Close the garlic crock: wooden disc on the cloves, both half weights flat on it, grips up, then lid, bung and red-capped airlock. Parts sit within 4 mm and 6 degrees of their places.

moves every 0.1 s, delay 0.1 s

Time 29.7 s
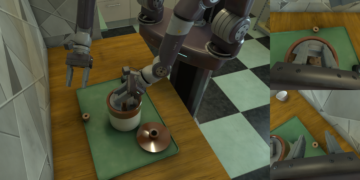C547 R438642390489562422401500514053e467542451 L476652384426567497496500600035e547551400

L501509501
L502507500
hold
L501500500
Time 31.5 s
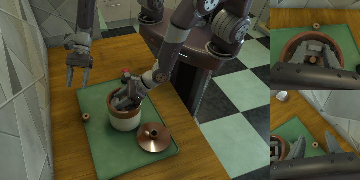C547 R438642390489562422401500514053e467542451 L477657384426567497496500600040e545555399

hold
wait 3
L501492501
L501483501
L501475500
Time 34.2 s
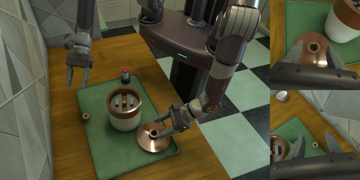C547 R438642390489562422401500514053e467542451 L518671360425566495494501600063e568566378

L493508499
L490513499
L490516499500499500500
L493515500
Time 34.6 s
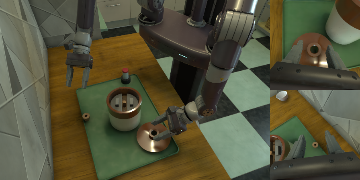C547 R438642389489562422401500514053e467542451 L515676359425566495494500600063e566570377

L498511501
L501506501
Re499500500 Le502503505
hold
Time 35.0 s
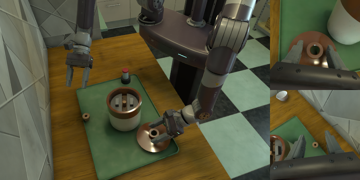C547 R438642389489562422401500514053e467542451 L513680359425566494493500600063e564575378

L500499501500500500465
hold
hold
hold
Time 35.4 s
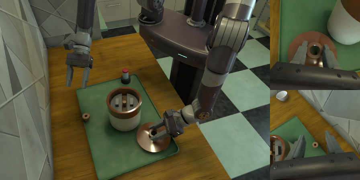C547 R438642389489562422401500514053e467542451 L513680360425566494493500600041e565575378

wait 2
L501492500
L501483500e501484501
Re501501500 L501470499499500500500e501472501
Re503502501 L502460499e503464504
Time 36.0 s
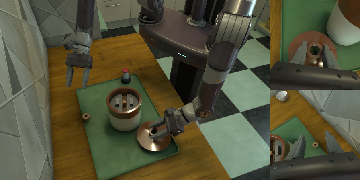C547 R438642389489562422401500514053e467542451 L513674359425566494493501600041e565569379

L503453499
L502448499
L501448500
L497449502
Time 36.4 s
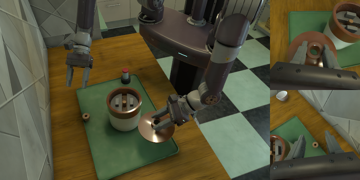C547 R438642389489562422401500514053e468542451 L515656359426567494493501600041e567555383

L486457511
L475467521500501501500
Re501500500 L467481528e485485516
L464491531e481493513
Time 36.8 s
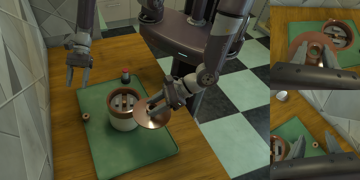C547 R438642389489562422401500514053e467542451 L507641365426567494493501600041e568542393

Re501501500 L466497531500501501500e479498511
L470498528e483500512
L478498521500501500500
L486498514
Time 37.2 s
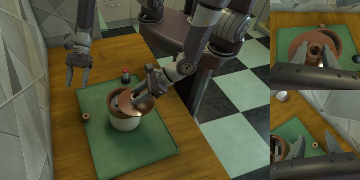C547 R438642390489562422401500514053e468543451 L492640377426567495494501600041e559540400

L494497506500501501500
hold
hold
L496499504
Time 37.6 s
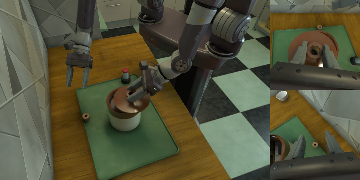C547 R438642390489562422401500514053e468543451 L490640379425566495495501600041e559540400

L490499509
L485500513
L482501514
L487506511
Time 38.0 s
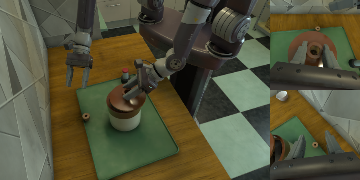C547 R438642390489562422401500514053e468543451 L485641383425566495495501600041e557541402

L495509506
L500509502
L501507501
L502506501
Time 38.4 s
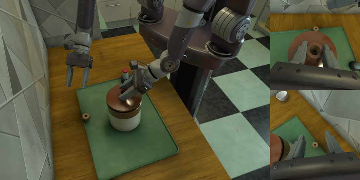C547 R438642389489562422401500514053e468543451 L482645385425566495495501600041e553545402

L502504501
L501502500
L501500500
L502499500500500500500
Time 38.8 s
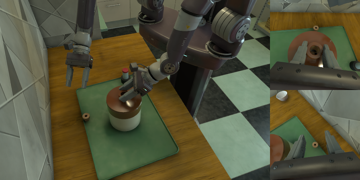C547 R438642390489562422401500514053e468543451 L482647385425566496495500600041e552547402

hold
hold
L501500501500500500516
hold
hold
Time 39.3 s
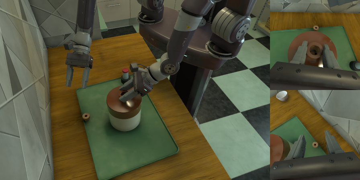C547 R438642390489562422401500514053e468543451 L482647385425566496495500600058e552547402

L501499500
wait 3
R503505499500501500500 L501492501
R505512496499502500500 L501483500
R507523495499504500500 L502476495
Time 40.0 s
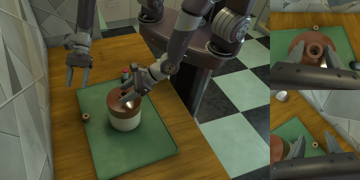C547 R439643389488562422401500515053e468543451 L482646385425566496495500600057e552546402

R507532494499507501500 L504474487500500501536
R507540494498509501500 L507480471500499502500
R506544495498510501500 L510490457500498503500
R505542496498510501500 L511500450499497503500
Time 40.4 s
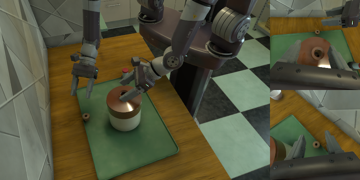C547 R441658386480560423403500525053e466559442 L484636376424565495494500600094e557540398

R504537497498509501500 L512505449499497503500
R503527500498507501500 L512507454499497502500
R502517501499505501500 L511508460500497502500
R502508501e506510501 L507506471499498502500e500508485
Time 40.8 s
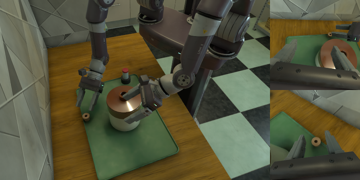C547 R442671385471558424406500535053e467569437 L488638358422562493491500600093e557543388

L505504481e500508486
L503501491499499501500
hold
hold
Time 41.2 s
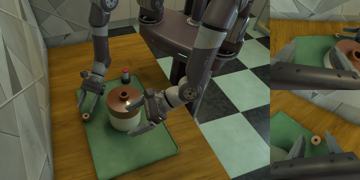C547 R443674385469558424407499537053e468572438 L491641348421560491489501599093e557546382

hold
hold
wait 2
R500498500
hold
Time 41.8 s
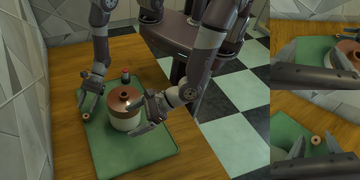C547 R442674385469558424407499537053e468572438 L491641348421560490489501599093e557546382

R500499500
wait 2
R500503498
R500507495499500499500
R499512494
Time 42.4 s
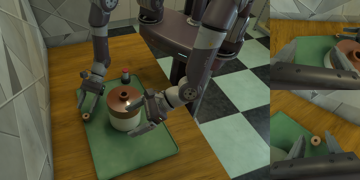C547 R442674384469558424407499537053e468572437 L491641348421560490489501599093e557546382

R499515495
R500513497
R501509500
R501504501
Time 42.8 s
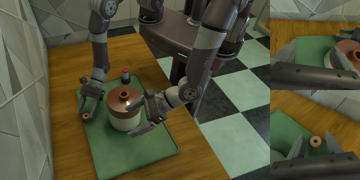C547 R442680382470558424407500537053e468578435 L491641348421560490489501599093e557546382

hold
hold
R501499501500500500465
hold
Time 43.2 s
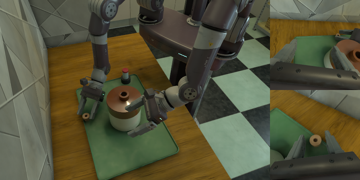C547 R442681382470558424407500537053e467580435 L491641348421560490489501599093e557546382

hold
hold
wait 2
R500491500
R501481500e506484506
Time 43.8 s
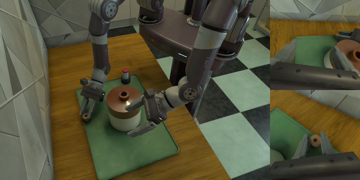C547 R442681382470558424407500537030e467580435 L491641348421560490489501599093e557546382

R502468501e513473512
R504457501500499500500e519465519
R508450501500498500500e523460521 L501499501
R513447501500496500500e523457520 Le499501500
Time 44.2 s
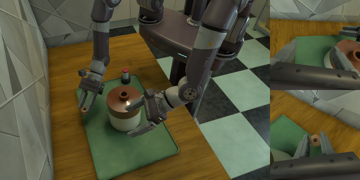C547 R443664382471558424407500536030e475565442 L491641348421560490489501599093e557546382

R520448500500495500500
R526451500500493500500
R534456501500491500500
R542461501500489500500
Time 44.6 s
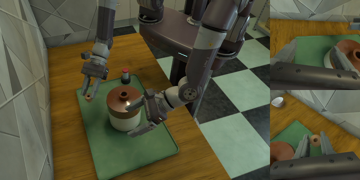C547 R454644383477558422404499527030e485547450 L491641348421560491489501599093e557546382

R549470501500487499500
R553478502500486499500
R552485502499486500500
R548491502499487500500
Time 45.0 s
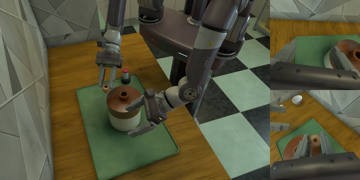C547 R474634383492558419400499510030e495538455 L491641348421560490489501599093e557546382

R537496502500490499500
R525499501500493499500
R513500501
hold
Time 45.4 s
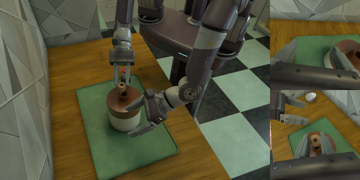C547 R485633383500558418400500500030e498536456 L491641348421560490489501599093e557546382

R502499501
hold
R501500501
R501506501e496503493 Le500500501
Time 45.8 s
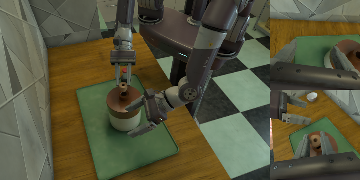C547 R486633383501558418400500499030e499536456 L491641348421560490489501599093e557546382

R501512501
R501513501
R501511501
R501509501
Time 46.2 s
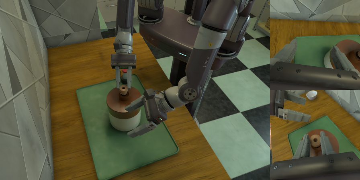C547 R486638383501558418400500499030e497540452 L491641348421560490489501599093e557547382

R501509501
R501510502
R500512502
R500513502
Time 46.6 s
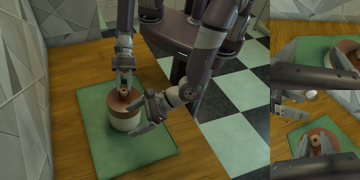C547 R486641383500556417400500499030e496542450 L491641348421560490489501599093e557547382

R500513502502500500500
R501510501
R501508502
hold
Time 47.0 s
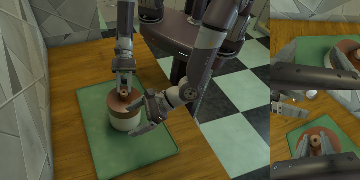C547 R486643383500556417400500499030e495544449 L491641349421560490489501599093e557547382

hold
R501509502
R501510502
R501511502
R501510502
R501505502
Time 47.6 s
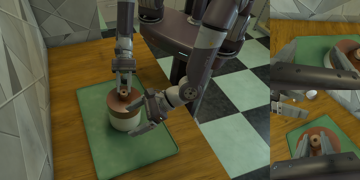C547 R486643383500555417400500499030e495545449 L491640349421560490489501599093e557547382

R501500502
R501498502
hold
hold
